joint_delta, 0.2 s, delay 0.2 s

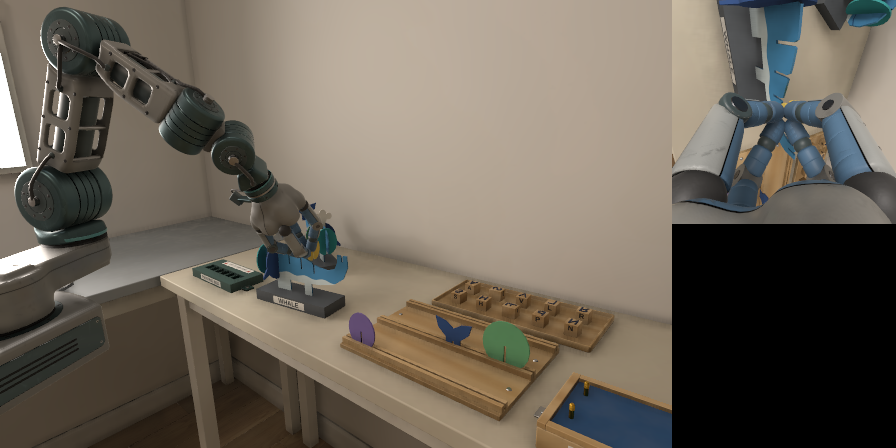R joints -10 95 16 120 -36 24 -3, 434 -334 134, 55 -17 -82, 35 -84 41, 7, tips 0 -13 156, 13 0 157, 0 13 157, -11 0 157. Torso joints 575. Base. Camera -316 -695 383, 91 35 -24, 35 -94 -6

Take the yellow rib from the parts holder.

R494505511512507472480493t500501500i497500499m500496498r502500499 B500500500
